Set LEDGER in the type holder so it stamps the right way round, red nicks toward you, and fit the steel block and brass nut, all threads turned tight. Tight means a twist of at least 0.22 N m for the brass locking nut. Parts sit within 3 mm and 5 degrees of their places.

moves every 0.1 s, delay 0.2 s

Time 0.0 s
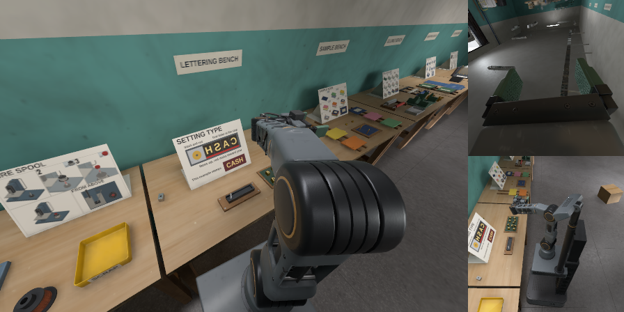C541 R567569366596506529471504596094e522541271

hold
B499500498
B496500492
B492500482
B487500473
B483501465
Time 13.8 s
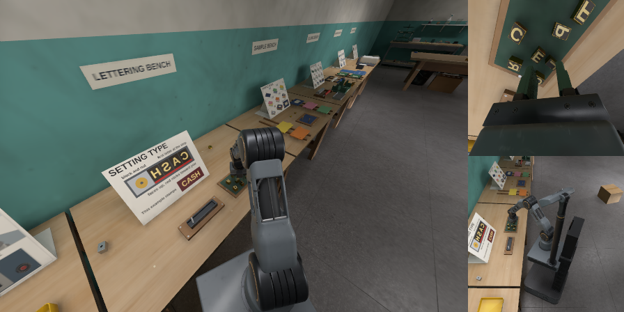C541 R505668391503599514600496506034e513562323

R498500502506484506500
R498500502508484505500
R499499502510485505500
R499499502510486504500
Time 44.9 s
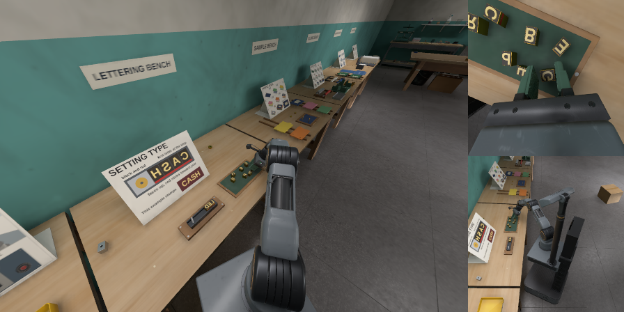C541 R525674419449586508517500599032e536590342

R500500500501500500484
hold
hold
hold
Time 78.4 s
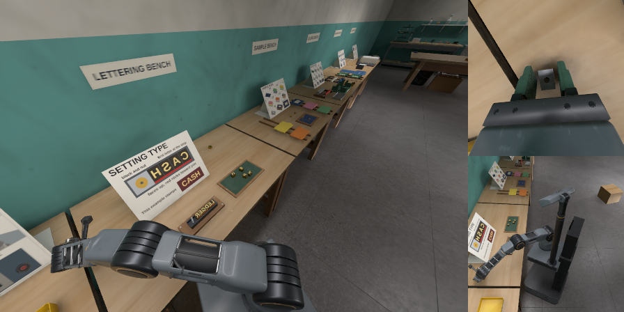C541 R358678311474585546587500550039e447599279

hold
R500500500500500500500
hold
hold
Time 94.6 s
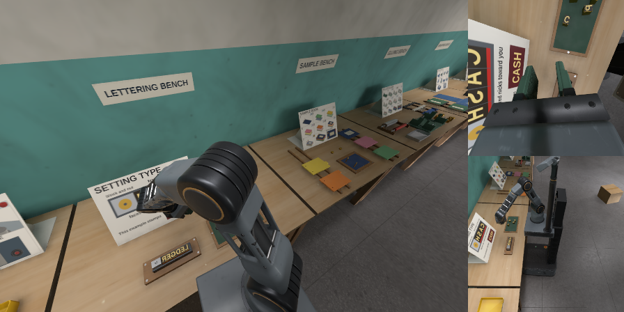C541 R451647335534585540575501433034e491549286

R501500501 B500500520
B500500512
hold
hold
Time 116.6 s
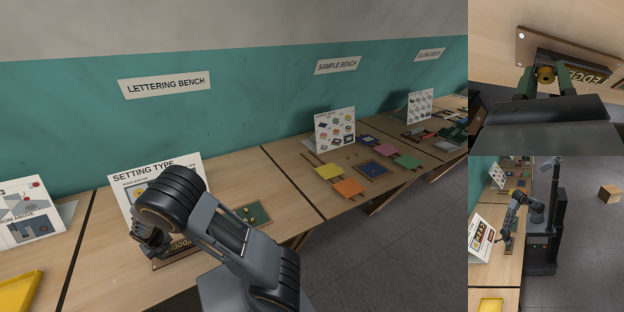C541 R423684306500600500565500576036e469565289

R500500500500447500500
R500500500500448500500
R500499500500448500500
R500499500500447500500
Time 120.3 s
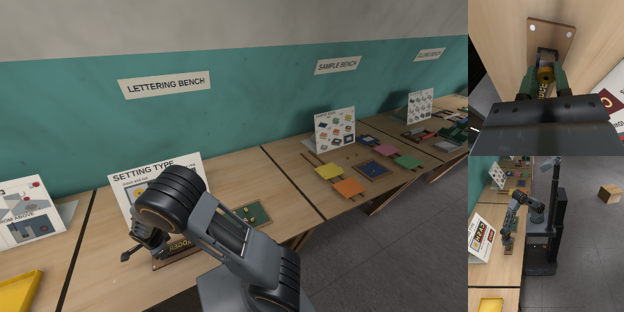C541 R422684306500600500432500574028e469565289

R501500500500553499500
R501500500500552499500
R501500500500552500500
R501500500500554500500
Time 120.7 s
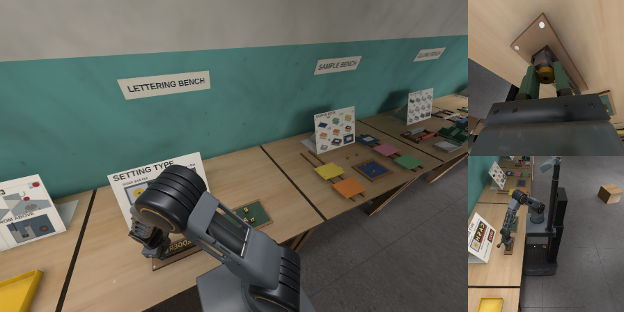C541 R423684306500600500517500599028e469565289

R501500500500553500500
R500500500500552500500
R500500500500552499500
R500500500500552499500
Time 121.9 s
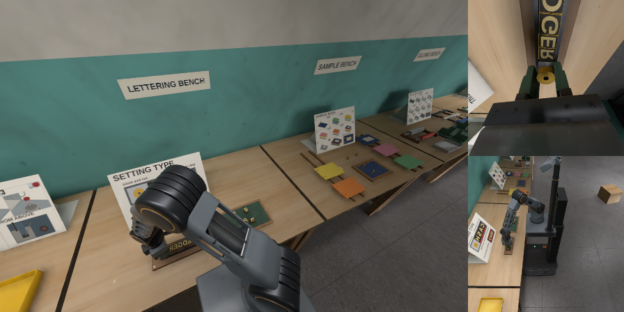C541 R423684306500600500551500414028e469565289

R500499500500526500500
R500499500500511499500
hold
R500499500500500500500
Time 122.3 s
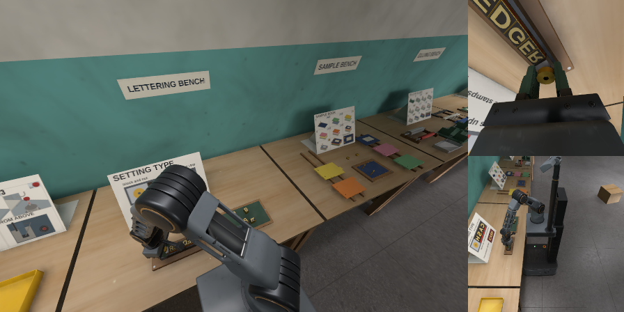C541 R423684306500600500495500400028e469565289

hold
hold
R500499500500500500510
R500499500500500500508
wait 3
R500500500
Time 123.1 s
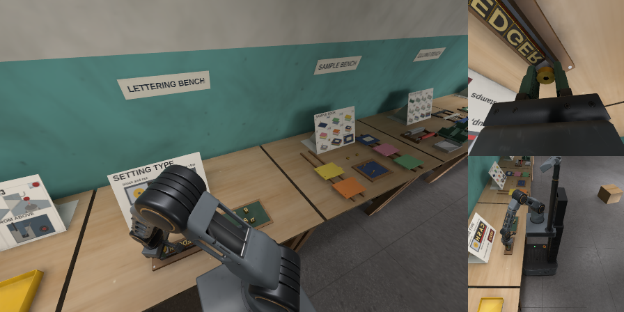C541 R423684306500600500493500400028e469565289

R500501500500493500500
R500500500500480500500
R500500500500466500500
R500500500500455500500
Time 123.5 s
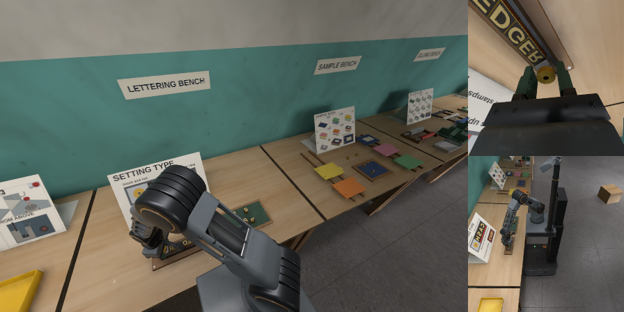C541 R423684306500600500501500400036e469565289

R500500500499449500500
R500500500499447500500
R500500500500447500500
R500500500500448500500
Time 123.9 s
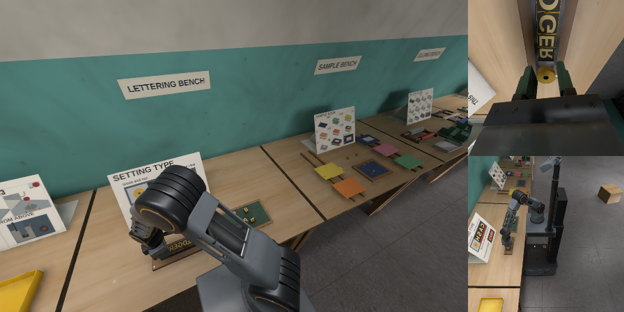C541 R423684306500600500557500418036e469565289

R500500500499448500500
R500500500499447500500
R501500500500447501500
R501500500500447501500
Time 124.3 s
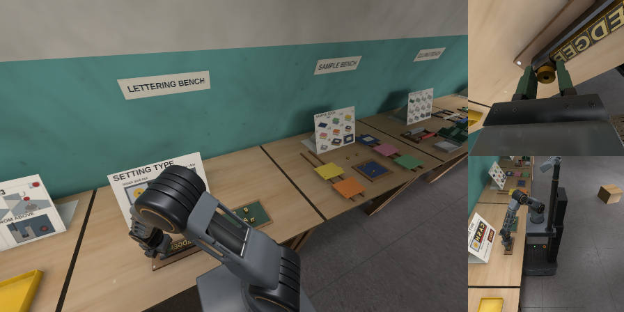C541 R422684306500600500599500485036e469565289

R500499500500447500500
R500500501500448500500
R500500500500447500500
R500500500500448500500
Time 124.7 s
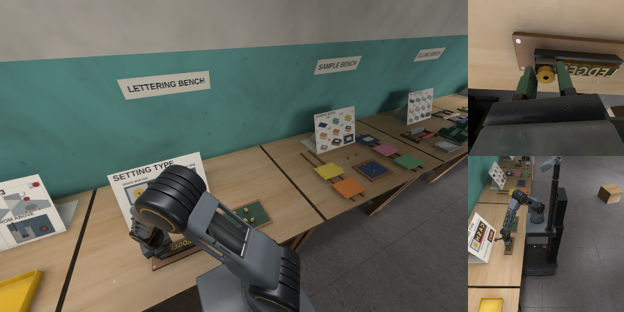C541 R423684306500600500572500569036e469565289

R500500500500447500500
R500500500500447500500
R500500500500447499500
R500500500500448499500
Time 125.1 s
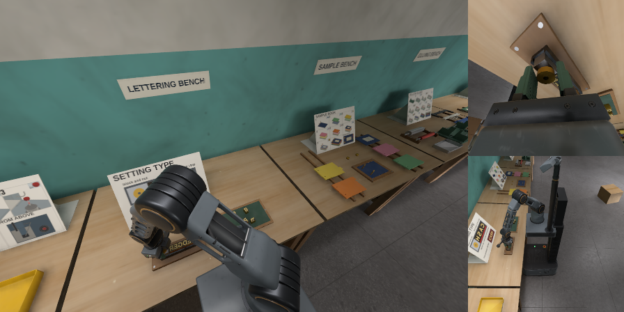C541 R423684306500600500499500600036e469565289

R500500500499448500500
R500500500499447500500
R500500500500447501500
R500500500500448501500
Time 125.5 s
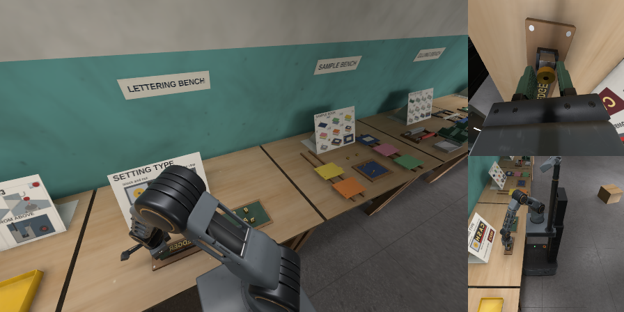C541 R423684306500600500427500569036e469565289

R501499500500447500500
R501499500500447500500
R500500500500448500500
R500500500500448500500
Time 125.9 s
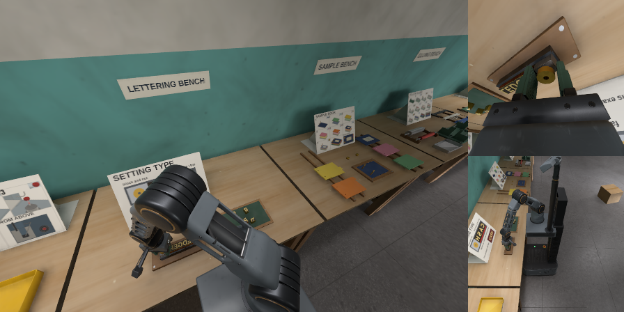C541 R423684306500600500400500494036e469565289

R500500500499453500500
R500500500499461500500
R500500501500473500500
R500500500500488500500
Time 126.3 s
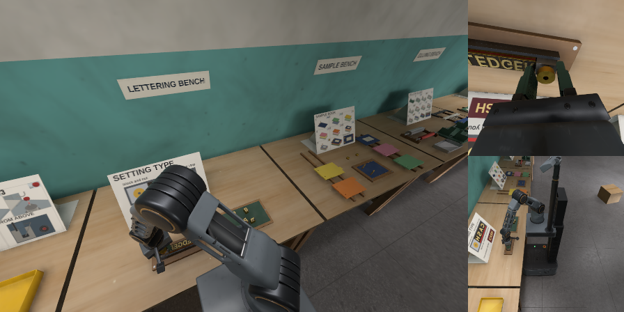C541 R423684306500600500425500434036e469565289

hold
R500500500
R500500500500501500479
hold
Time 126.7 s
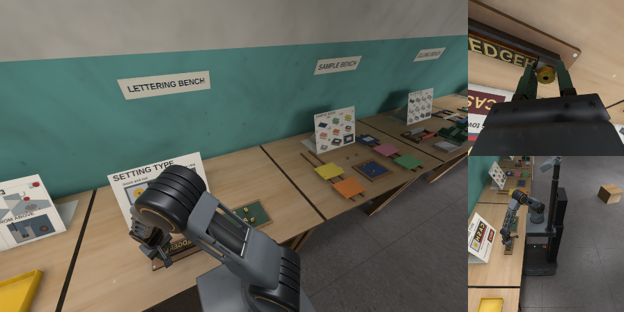C541 R423684306500600500444500417036e469565289

hold
hold
hold
hold
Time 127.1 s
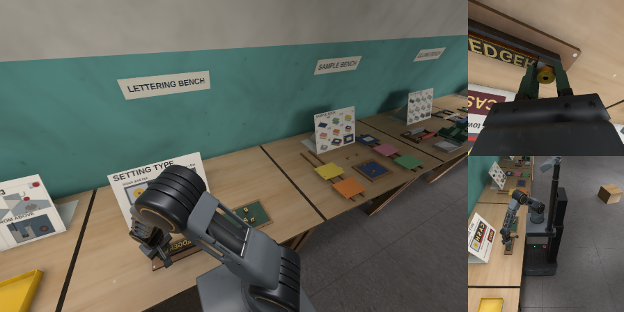C541 R423684306500600500444500417029e469565289

R500500500500507500500
R500500500500520500500
R500500500500534500500
R500500500501544500500
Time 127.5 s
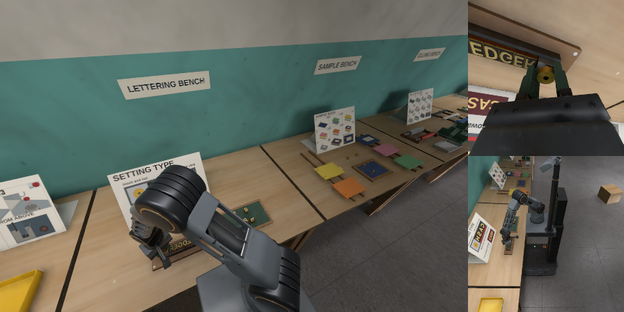C541 R423684306500600500440500420028e469565289

R500500500501551500500
R500500500500553500500
R500500500500552500500
R500500500501553499500
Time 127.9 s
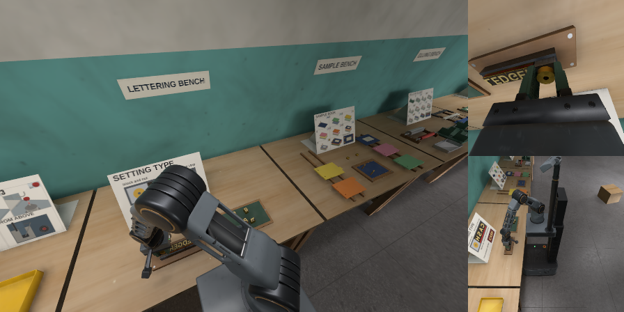C541 R423684306500600500402500481028e469565289

R500500500500552499500
R500499500500552500500
R500499500500553500500
R500499500500553499500
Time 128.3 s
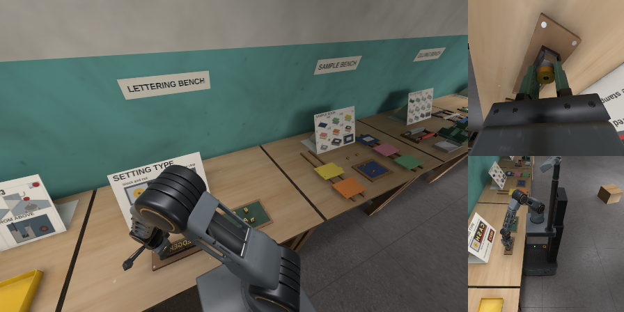C541 R423684306500600500413500549028e469565289

R500499500500553499500
R500499500500552500500
R500499500500552500500
R500499500500553500500
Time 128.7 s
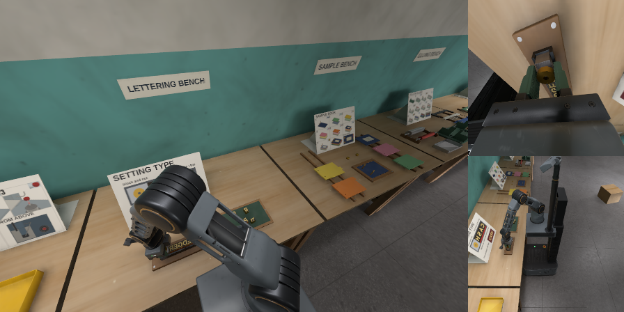C541 R423684306500600500487500599028e469565289

R500499500500553500500
R500499500500553500500
R500499500500553499500
R500499500500553499500
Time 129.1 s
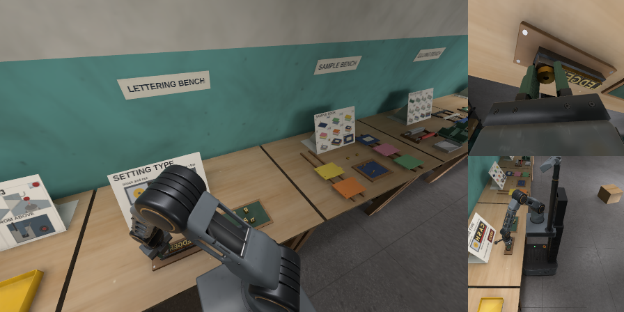C541 R423684306500600500562500578028e469565289

R500499500501553500500
R500499500501552500500
R500499500500552499500
R500499500500553499500
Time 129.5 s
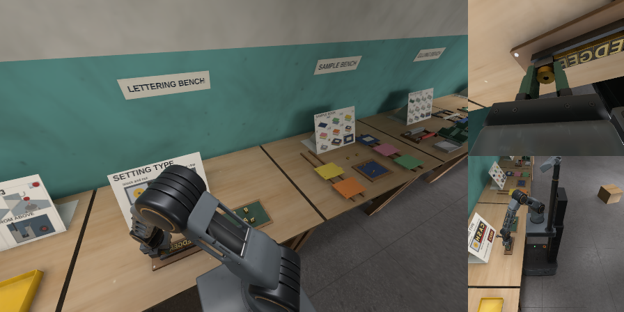C541 R423684306500600500600500508028e469565289

R500499500500553499500
R500499500500553499500
R500499500500552499500
R500499500500552499500
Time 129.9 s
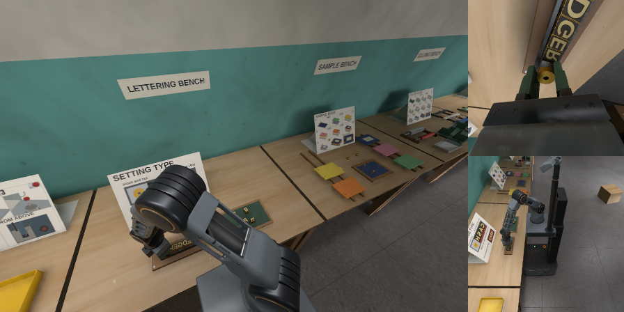C541 R423684306500600500581500441028e469565289

R500499500500548499500
R500499500500539500500
R500499500500526500500
R500499500500512500500
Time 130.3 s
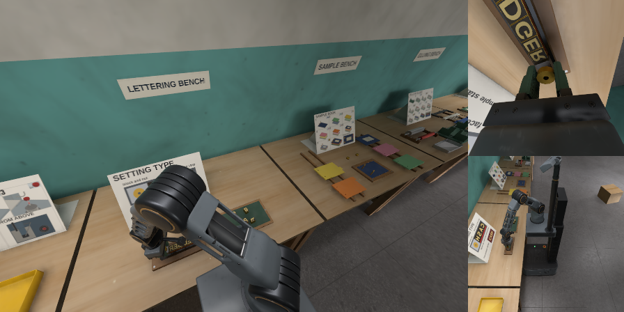C541 R423684306500600500509500400028e469565289

hold
hold
R500499500500500500510
R500499500500500500508
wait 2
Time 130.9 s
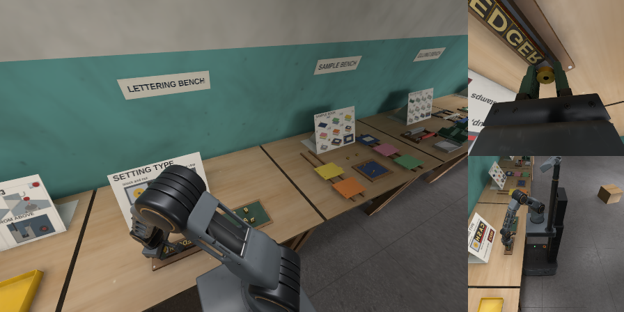C541 R423684306500600500492500400028e469565289

hold
hold
R500500500500497500500
R500500500500486500500
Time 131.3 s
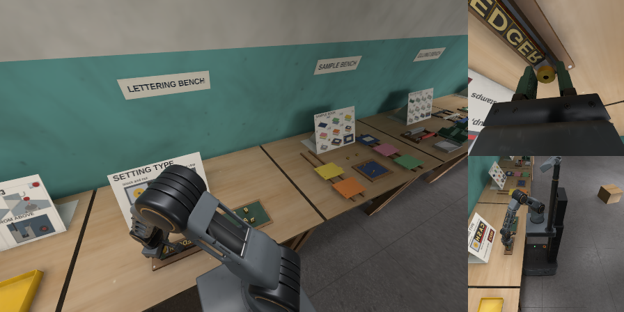C541 R423684306500600500492500400036e469565289

R500500500500473500500
R500500500500461500500
R500500500500452500500
R501500500500448500500
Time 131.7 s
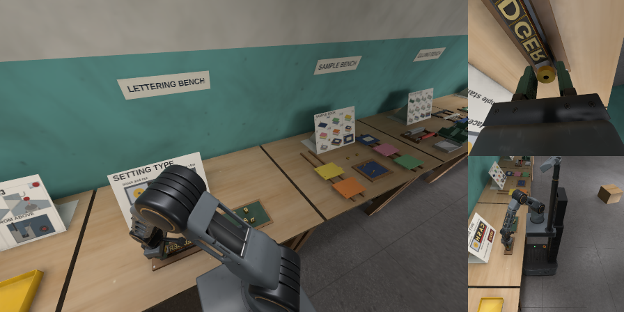C541 R422684306500600500522500402036e469565289

R501500500500447500500
R500499500500447500500
R500500500499448500500
R500500500499448500500
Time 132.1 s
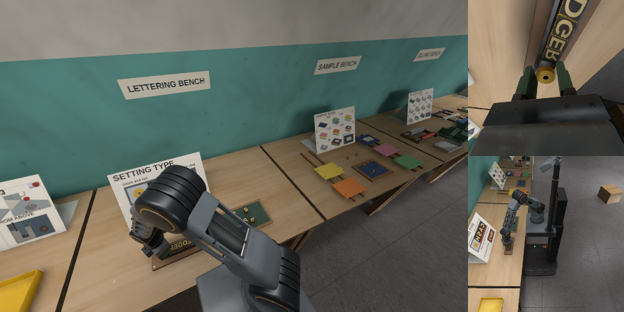C541 R423684306500600500585500448036e469565289

R500500500500447500500
R500500500500447500500
R500500500500447500500
R500500501499447500500
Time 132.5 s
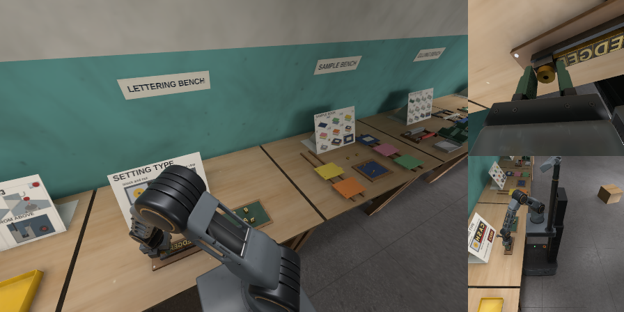C541 R423684306500600500599500515036e469565289

R500500500499447500500
R500500500500447500500
R500500500500447500500
R500499500500447500500
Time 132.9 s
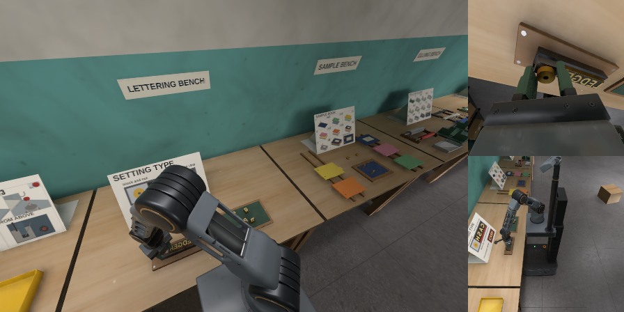C541 R423684306500600500557500582036e469565289

R500499500499447500500
R500500500499448500500
R500500500500448501500
R500500500500448501500
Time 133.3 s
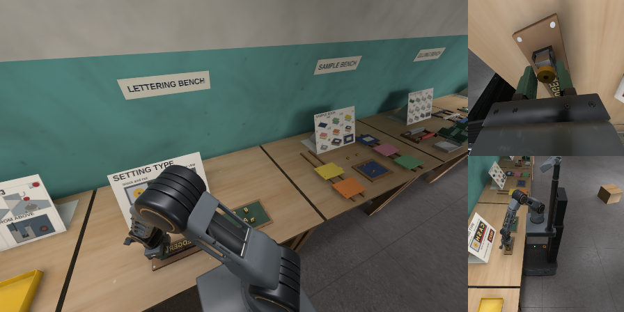C541 R423684306500600500470500595036e469565289

R500500500500447500500
R500500500500448500500
R500500500500447500500
R501500500500447500500
